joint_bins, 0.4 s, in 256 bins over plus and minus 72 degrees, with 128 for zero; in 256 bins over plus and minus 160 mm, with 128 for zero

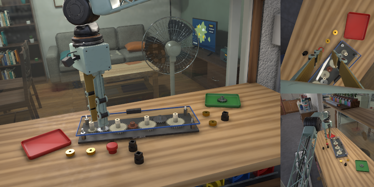R joints -58 52 52 0 77 -50, 561 855 124, 0 0 -100, 95 31 0, 44. Torso joints 13. Base. Camera -227 898 495, 91 -22 -36, -26 -96 -7

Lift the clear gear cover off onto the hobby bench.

128 128 128 128 128 128 64 128 128 68 128
